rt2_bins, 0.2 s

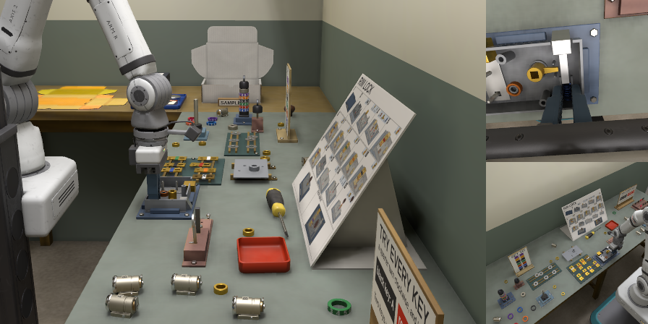R -87 -343 27, 0 0 -100, -100 3 0, 12. Base. Camera -1219 -508 452, 96 -2 -29, -2 -100 0

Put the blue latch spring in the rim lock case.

0 128 128 132 128 128 128 255 128 128 128
